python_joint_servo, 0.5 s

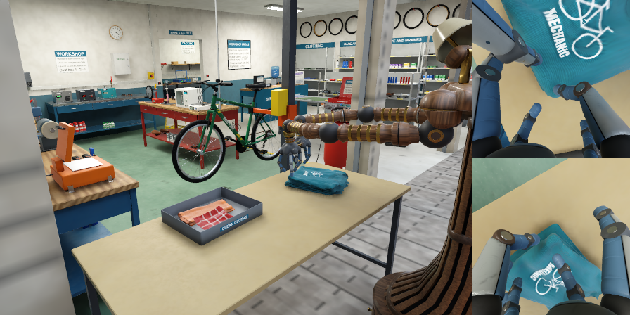R joints 13 87 -98 40 96 -87 -162, 889 -147 109, -9 -1 -100, -98 -17 9, 42, tips 0 -45 179, 115 0 177, 0 17 179, -115 0 177. L joints 8 84 -91 45 90 -89 67, 863 46 112, -9 -1 -100, -86 -51 8, 44, tips 0 19 179, 115 0 177, 0 -44 179, -115 0 177. Torso joints 302. Base. Camera -74 1764 789, 60 -74 -29, -78 -62 -3
right.servo_j([0.220, 1.515, -1.712, 0.706, 1.670, -1.514, -2.834])
right.gripper.move(0.042)
right.move_thumb(0.000, -0.045, 0.179)
right.move_index(0.115, 0.000, 0.177)
right.move_middle(0.000, 0.017, 0.179)
right.move_ring(-0.115, 0.000, 0.177)
left.servo_j([0.147, 1.473, -1.589, 0.791, 1.570, -1.546, 1.175])
left.gripper.move(0.044)
left.move_thumb(0.000, 0.019, 0.179)
left.move_index(0.115, 0.000, 0.177)
left.move_middle(0.000, -0.044, 0.179)
left.move_ring(-0.115, 0.000, 0.177)
torso.move(0.302)
base.move(0.000, 0.000, 0.000)

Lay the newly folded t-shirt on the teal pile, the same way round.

right.servo_j([0.239, 1.522, -1.709, 0.741, 1.668, -1.515, -2.814])
right.gripper.move(0.044)
right.move_thumb(0.000, -0.041, 0.179)
right.move_index(0.130, 0.000, 0.167)
right.move_middle(0.000, 0.027, 0.179)
right.move_ring(-0.131, 0.000, 0.167)
left.servo_j([0.160, 1.477, -1.585, 0.816, 1.569, -1.548, 1.177])
left.gripper.move(0.047)
left.move_thumb(0.000, 0.029, 0.179)
left.move_index(0.130, 0.000, 0.167)
left.move_middle(0.000, -0.041, 0.179)
left.move_ring(-0.130, 0.000, 0.167)
